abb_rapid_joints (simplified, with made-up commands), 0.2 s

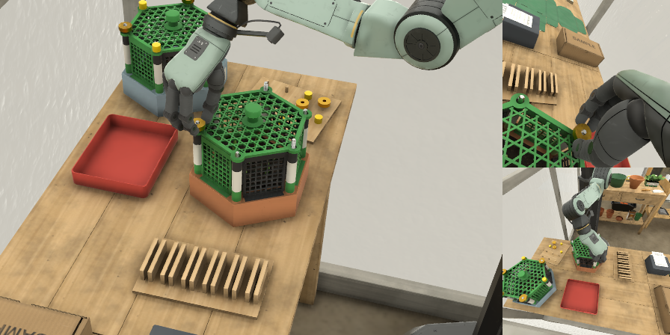R joints 64 32 62 36 -83 -73, 459 -498 186, 1 0 -100, 99 14 1, 20, tips 19 36 148, 31 74 150, 8 76 149, -13 48 75. Torso joints 834. Camera 1018 432 1038, -44 -60 -67, -82 57 3
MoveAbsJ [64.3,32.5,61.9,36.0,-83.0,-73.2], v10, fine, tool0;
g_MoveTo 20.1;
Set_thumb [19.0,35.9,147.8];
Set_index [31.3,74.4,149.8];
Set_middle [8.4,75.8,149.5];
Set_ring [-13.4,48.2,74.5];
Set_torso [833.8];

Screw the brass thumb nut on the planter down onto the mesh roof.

MoveAbsJ [63.2,25.7,73.3,30.6,-75.9,-54.9], v300, fine, tool0;
g_MoveTo 4.9;
Set_thumb [21.5,50.7,144.2];
Set_index [29.5,65.8,147.6];
Set_middle [7.3,66.7,146.4];
Set_ring [-13.4,48.7,71.6];
